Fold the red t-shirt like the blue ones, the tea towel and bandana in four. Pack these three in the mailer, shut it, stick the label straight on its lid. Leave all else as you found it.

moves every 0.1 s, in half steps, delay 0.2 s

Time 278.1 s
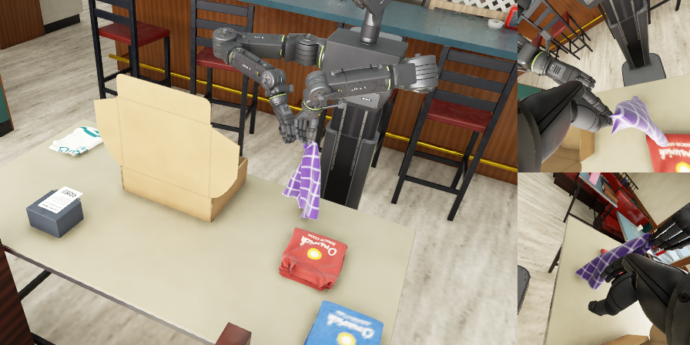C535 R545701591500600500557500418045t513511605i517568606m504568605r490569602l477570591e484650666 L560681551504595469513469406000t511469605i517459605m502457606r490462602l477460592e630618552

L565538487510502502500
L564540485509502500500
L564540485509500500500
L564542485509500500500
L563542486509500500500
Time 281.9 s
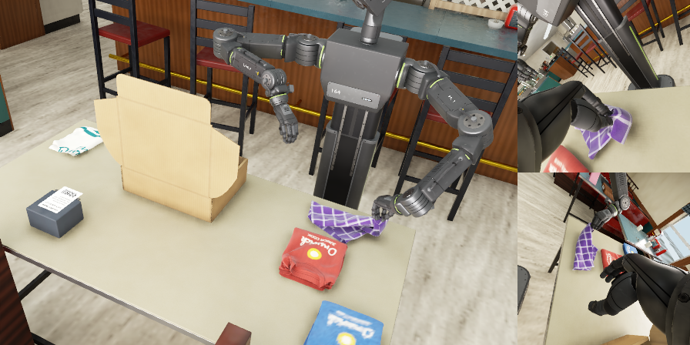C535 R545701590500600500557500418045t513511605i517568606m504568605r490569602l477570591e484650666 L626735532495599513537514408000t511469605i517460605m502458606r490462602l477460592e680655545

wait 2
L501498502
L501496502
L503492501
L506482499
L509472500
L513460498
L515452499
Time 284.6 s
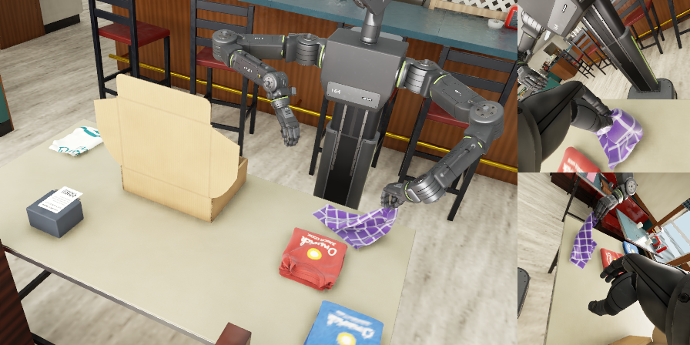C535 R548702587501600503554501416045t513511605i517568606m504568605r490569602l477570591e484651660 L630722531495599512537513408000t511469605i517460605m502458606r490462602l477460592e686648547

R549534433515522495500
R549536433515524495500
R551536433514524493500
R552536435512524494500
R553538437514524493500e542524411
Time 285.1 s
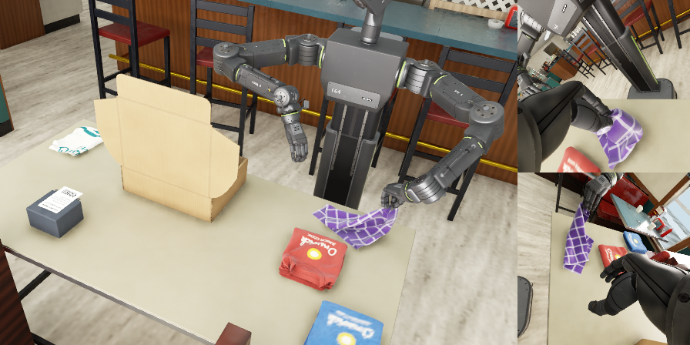C535 R557710573506599514540511409045t513511605i517568606m504568605r490569602l477570591e489657635 L630722531495599513537513408000t511469605i517460605m502458606r490462602l477460592e686648547

R553538437515524495500
R554540439515524495500
R555540441516522492500
R556540442517520489500
R557538444519518488500
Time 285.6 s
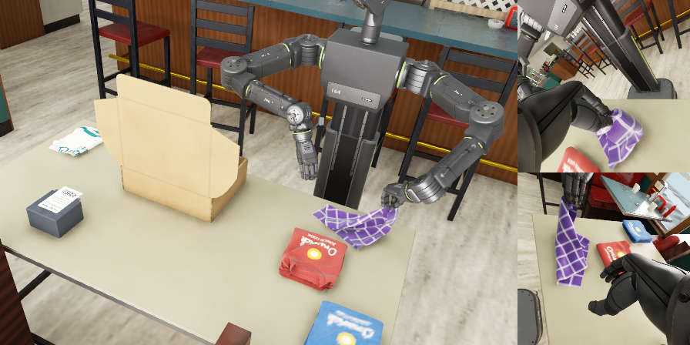C535 R568717560514596524525520405045t513511605i517568606m504568605r490569602l477570591e498662618 L630722531495599513537514408000t511469605i517460605m502458606r490462602l477460592e686648547

R559538443520518487500
R559538443520518486500
R559538443520518486500
R558540446520516486500
R559542448520516486500
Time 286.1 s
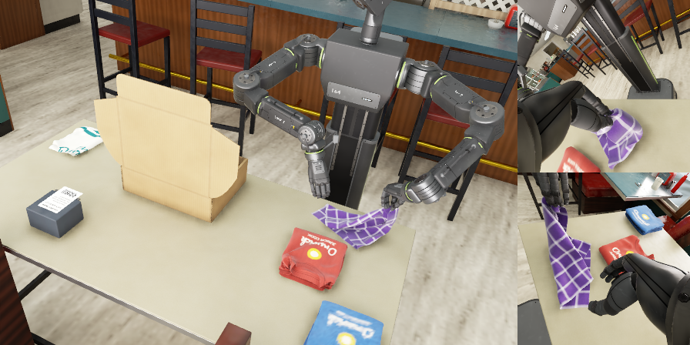C535 R580725548525590535516531406045t513511605i517568606m504568605r490569602l477570591e511669605 L630722531495599513537514408000t511469605i517460605m502458606r490462602l477460592e687648547

R559546452521518485500e581532456
R556552456521518485500e582532463
R552560465520516486500
R546564472516514487500
R538566483512510489500
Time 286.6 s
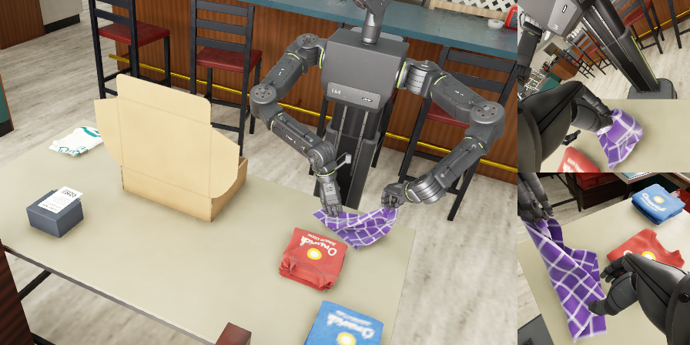C535 R591733539537582544510544411045t513511605i517568606m504568605r490569602l477570591e524674598 L630722531495599513537514408000t511469605i517460605m502458606r490462602l477460592e687648547

R531564491508508494500
R521552496504504495500
R513538500
R505520502502502499500
hold
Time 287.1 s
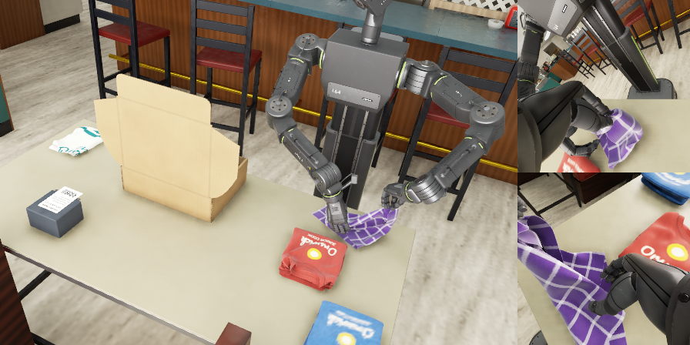C535 R599746535546574549507551415045t513511605i517568606m504568605r490569602l477570591e537681595 L630722531495599513537514408000t511469605i517460605m502458606r490462602l477460592e687648547

hold
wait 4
R497498504
hold
hold
R497498504
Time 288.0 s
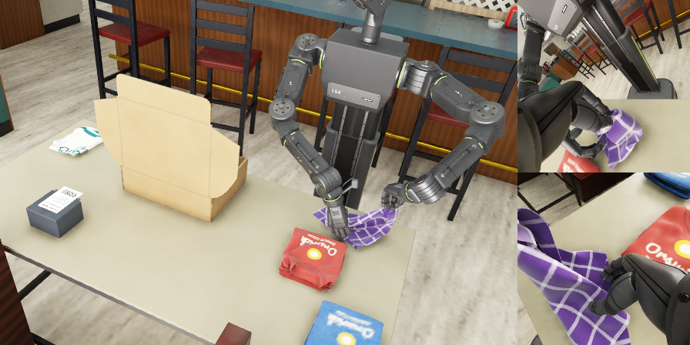C535 R600748535546574549507552415045t513511605i517568606m504568605r490569602l477570591e539683595 L630722531495599513537514408000t511469605i517460605m502458606r490462602l477460592e687648547

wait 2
R500498504
R502498508
R505498513
R505498518
R507498523
R507498528
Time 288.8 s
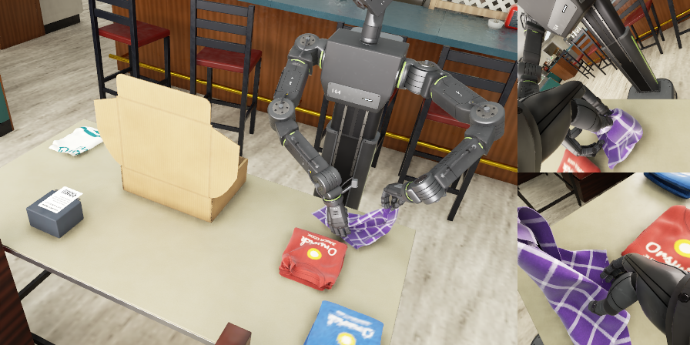C535 R600748536546574549507552415045t513511605i517568606m504568605r490569602l477570591e539683596 L630722531495599513537514408000t511469605i517460605m502458606r490462602l477460592e687648547

R508498529
R507498528
R507498528
R504498529
R497496529
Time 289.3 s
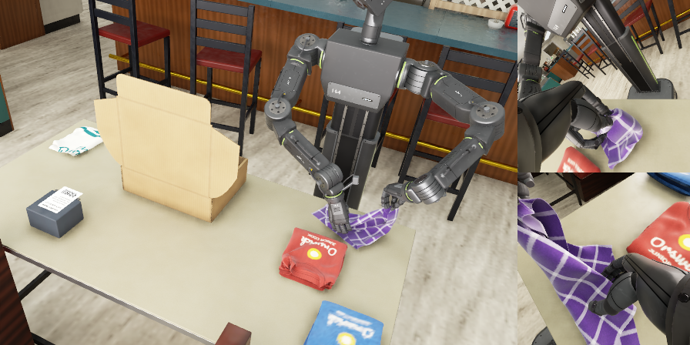C535 R602748541546574549507552415045t513511605i517568606m504568605r490569602l477570591e535684598 L630722531495599513537514408000t511469605i517460605m502458606r490462602l477460592e687648547

R489494526e475494508
R481494521
R478494518
R476492514
R475492513
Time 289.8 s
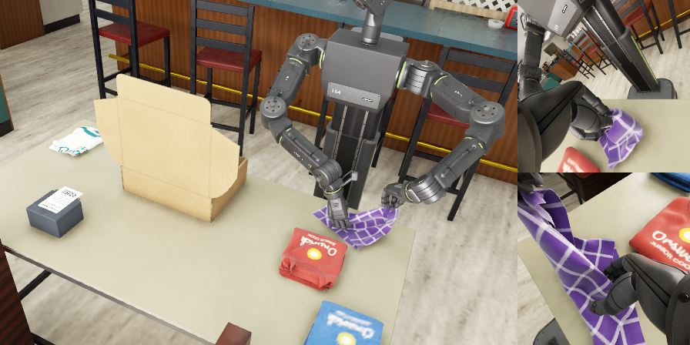C535 R601748545546574549507552415045t513511605i517568606m504568605r490569602l477570591e531683599 L630722531495599513537514408000t511469605i517460605m502458606r490462602l477460592e687648547

R476492510
R478494509
R483494506
R487496505
hold
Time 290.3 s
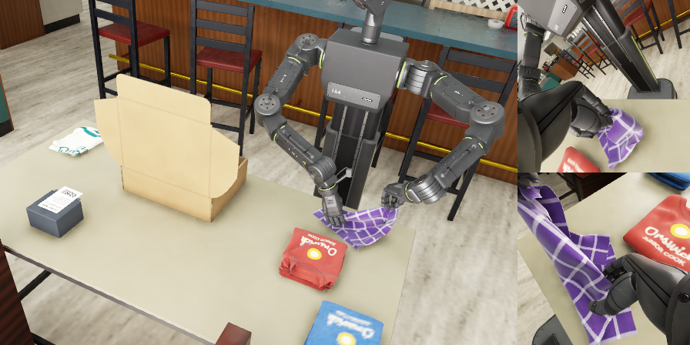C535 R597747547546574549507552415045t513511605i517568606m504568605r490569602l477570591e526682601 L630722531495599513537514408000t511469605i517460605m502458606r490462602l477460592e687648547

hold
hold
R499500503498500501500t500503500i500497500m500497500r500497500l500497500
R499502503495502503500t500505500i500495500m500495500r500495500l500494500
R500504504t500505500r500495500
R500504504493504504500t500505500i500494500m500495500r500495500l500494500
